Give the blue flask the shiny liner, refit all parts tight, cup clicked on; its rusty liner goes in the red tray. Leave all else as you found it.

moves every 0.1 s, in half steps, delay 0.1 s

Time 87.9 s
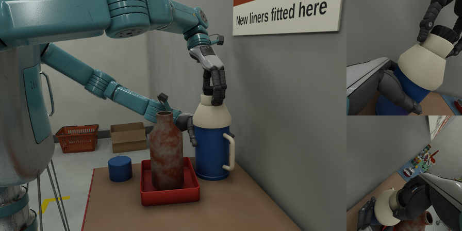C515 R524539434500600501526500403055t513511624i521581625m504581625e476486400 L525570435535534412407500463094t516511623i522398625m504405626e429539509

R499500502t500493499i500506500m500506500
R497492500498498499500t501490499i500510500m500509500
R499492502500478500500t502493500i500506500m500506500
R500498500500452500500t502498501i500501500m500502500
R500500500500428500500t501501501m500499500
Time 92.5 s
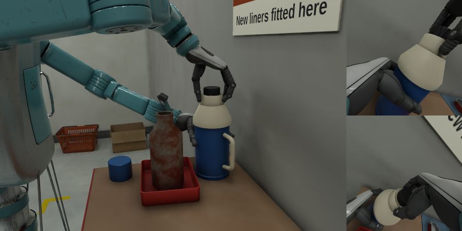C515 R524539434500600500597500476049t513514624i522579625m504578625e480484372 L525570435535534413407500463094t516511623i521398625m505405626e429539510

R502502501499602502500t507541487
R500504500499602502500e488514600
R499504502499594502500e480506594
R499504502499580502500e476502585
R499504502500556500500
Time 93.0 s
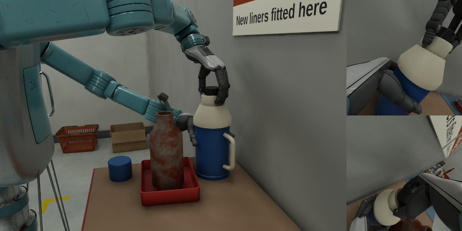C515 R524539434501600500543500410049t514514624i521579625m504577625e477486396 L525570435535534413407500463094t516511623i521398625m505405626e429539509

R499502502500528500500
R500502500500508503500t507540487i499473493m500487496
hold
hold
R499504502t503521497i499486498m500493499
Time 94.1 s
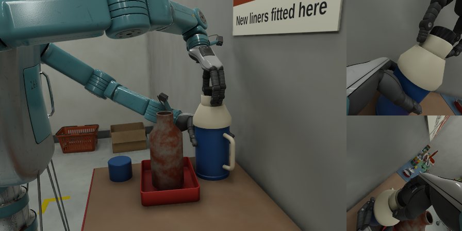C515 R524539434501600500526499403055t514510624i521582625m503580625e476487400 L525570435535534413407500463094t516511623i521398625m505405626e429539509

R499498502502496501500t502490500i500509500m501510500
R499498502500478500500t501494500i500505500m500506500
R500498500500452500500t501500500i500501500
R501500498500424500500t500502500i500499500e518474425
R501500498500404500500
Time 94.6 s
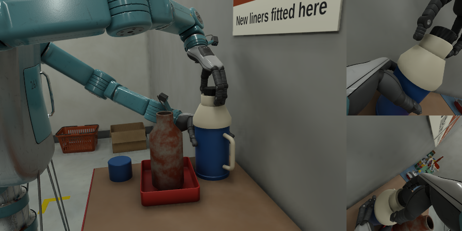C515 R524539435501600500542499409072t515503624i521590625m504589625e477485395 L525570435535534413407500463094t515511623i521398625m505405626e429539509

R500500500499394502500e510472401
R499500502500390503500
R497500500500390503500
R498500499502392501500e494502401
R500502500502392501500
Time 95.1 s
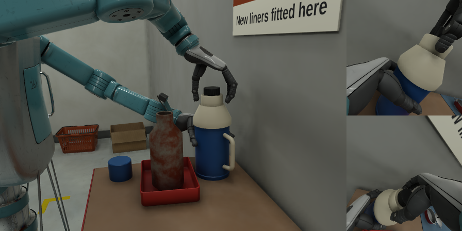C515 R524539434500600499600500493070t515504624i521589625m504589625e479480364 L525570435535534413407500463094t515511623i521398625m505405626e429539510

R500502500502394501500
R503500500500402500500e489518443
R503500500501410498500
R502500501502416501500
R503502500502416501500
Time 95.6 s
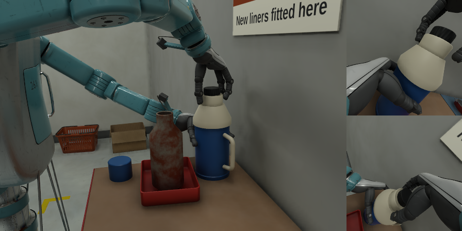C515 R524539434500600499567500574070t515504624i521589625m504589625e477485351 L525570435535534413407500463094t515511623i521398625m505405626e429539510

R503500500500416500500
R500500500500422500500
R499500502500430500500
R500502500500452500500
hold
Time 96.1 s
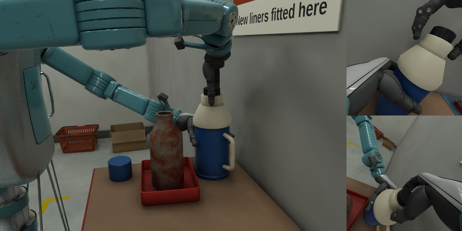C515 R524539434500600500505500600070t515504624i521589625m504589625e479493357 L525570435535534413407500463094t515511623i521398625m505405626e429539510

hold
hold
R500502500t500504500i500495500m500495500 Lt500463503i499525504m499516500
Rt500510500i500490500m500490500
Rt500512500i500488500m500488500
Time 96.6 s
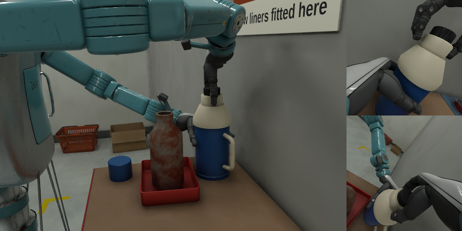C515 R524539434500600500501500600061t515508624i521584625m504584625e479494358 L525570435535534413407500463095t515511623i521398625m504405626e429539510

Rt500511500i500488500m500488500
Rt500505500i500496500m500499500
Rt501521497i499488498m501496498
R501502498t502536491i499478495m501491497
R501502498500504500500t503540489i499475494m501488497
R502502501500522500500t503541488i499472493m500485497
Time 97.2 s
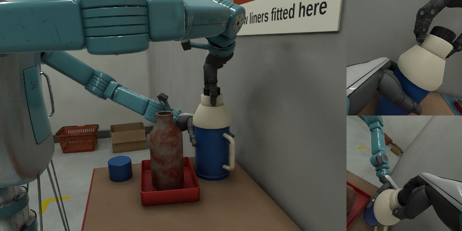C515 R524539434500600500502500600050t515514624i522579625m504579625e479494357 L525570435535534413407500463094t515511623i521398625m504405626e429539510

R502502501500546500500i499471493
R500502500500566500500
R501502498500578500500i498472493m501485496
R501502498500584500500
R500502500500586500500e499478502
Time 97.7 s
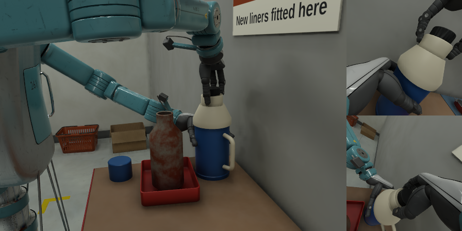C515 R524539434500600500558500582050t515514625i522579625m504578625e477487350 L525570435535534413407500463094t515511623i521398626m504405626e429539510

R502502501500588500500
R502504501500596500500
R502504501500604500500
R502504501500610500500e514490580
R503504500500612500500
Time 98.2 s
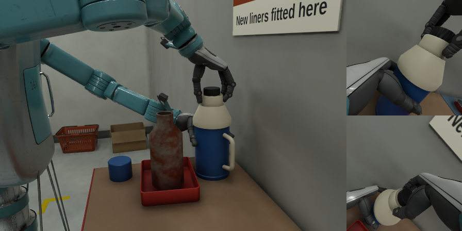C515 R524539434500600500599500516050t515514625i521579625m504578625e479484358 L525570435535534413407500463094t515511623i521398626m504405626e429540510

R500502500500612500500e506500602
R500502500500612500500
R500504500499598502500t505542487
R500502500499578502500e491510577
R500502500500548500500
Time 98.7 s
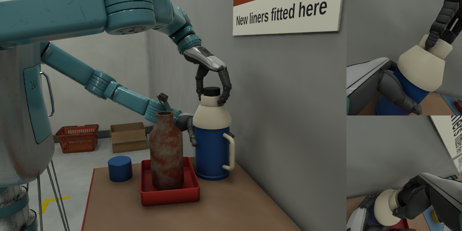C515 R524539434500600500566500425050t515514625i521578625m504578625e479486386 L525570435535534412407500463094t515511623i521398626m504405627e429539509

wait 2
R500504500t504535491i499476495m501488497
Rt501516498i499490499m500495499
Rt500499500i500501500m500501500
Rt500499500i500501500
Rt500499500i500501500m500502500
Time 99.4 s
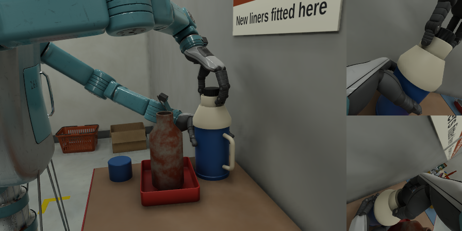C515 R524539434501600500559500420052t515512625i521580626m503579625e479486388 L525570435535534413407500463094t515511623i521399626m504405627e429539509

Rt500499500i500502500m500502500
R502502501t500496500i500504500m500504500
R502498501500496500500t500491499i500510499m501510500
R500498500500478500500i500508500
R500498500500452500500t500497500i500503500m500504500
R500500500499424502500
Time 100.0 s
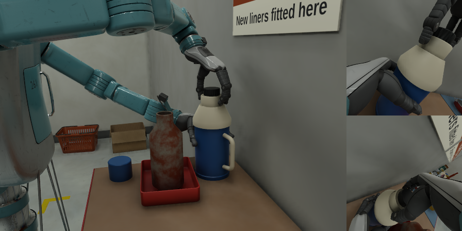C515 R524539435501600500565500424071t515504624i522589625m504589625e479486387 L525570435535534412407500463094t515511623i521399626m504405627e429539509

R500500500499402502500e503482408
R500500500502394501500t501501500
R500500500502392501500
R501500498502390501500e489508407
R501500498502392501500
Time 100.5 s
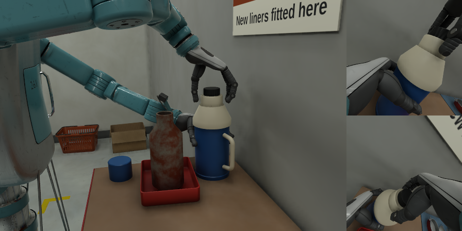C515 R524540434500600499600500509070t515504624i522589625m504589625e479484359 L525570435535534413407500463094t515511623i521399626m504405627e429539509

R500500500502398501500 Lt499462502m500515499
R502500501502406501500
R503500500503410500500
R503500500501414498500
R503500500501416498500
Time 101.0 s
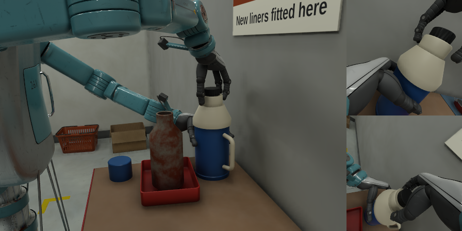C515 R524539434500600500561501579070t515504624i522589625m504589625e477488350 L525570435535534412407500463094t515511623i521399626m504405626e429539509

R502500501500422500500
R500502500500434500500e510516536
R500500500500460500500
R500500500500484500500
hold
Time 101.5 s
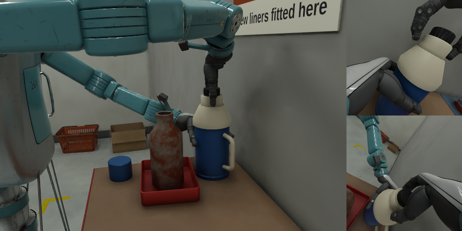C515 R524539434500600500504500600070t515504624i522589625m504589625e479494357 L525570435535534412407500463094t515511623i521399626m504405626e429539510

hold
Rt500503500i500497500m500497500
R500502500t500509500i500492500m500492500
Rt500512500i500488500m500488500
Rt500512500i500488500m500488500
Rt500502500i500499500m501500500
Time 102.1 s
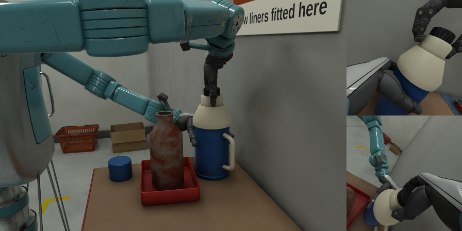C515 R524540434500600500504500600055t515511624i521581626m504581625e479494357 L525570435535534413407500463094t515511623i521398626m504405626e429539510

Rt501517498i499491499m501498499
Rt502532493i499481496m500493497
R502502501500504500500t503540489i499475494m500488497
R502502501500524500500i499475494
R502502501500546500500t504541488i499472493m501485497
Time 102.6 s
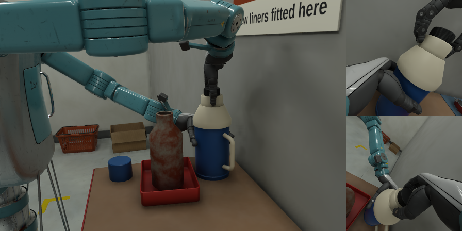C515 R524539434500600500511500599050t515514624i521579625m504579625e479494356 L525570435535534412407500463094t515511623i521398626m504405626e429539510

R500502500501566498500
R500502500501580498500
R500502500502586501500
R502504501502586501500
R502504501503588500500
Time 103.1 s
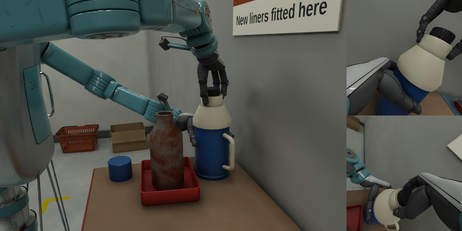C515 R524539434500600499572501569050t514514624i522579625m504578625e477486351 L525570435535534412407500463094t515511623i521398626m504405626e429539510

R500504500501596498500
R502504501500606500500t506541487m500486496
R502504501500610500500e513486581
R502504501501610498500
R502504501501610498500
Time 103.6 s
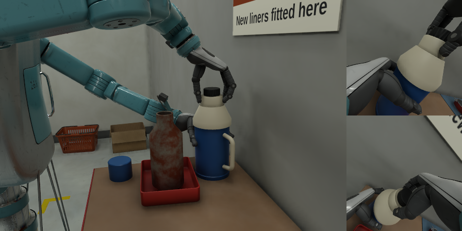C515 R524540434500600500598500482049t514514624i522579625m504578625e480483368 L525570435535534413407500463094t515511623i521398626m504405626e429539509

R502504501500606500500
R500504500500592500500e495508590
R500504500498572499500
R500504500497542500500
R500504500499516502500t507541487
